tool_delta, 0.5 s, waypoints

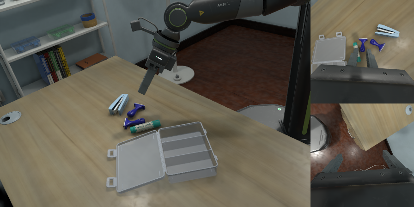R -139 188 1147, -16 94 -31, -94 -25 -25, 110. L -87 401 670, -54 83 -15, 5 21 98, 22. Camera 515, -8 56 82, 99 14 0

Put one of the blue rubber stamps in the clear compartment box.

R494494523500500500500 L487505520500500500500
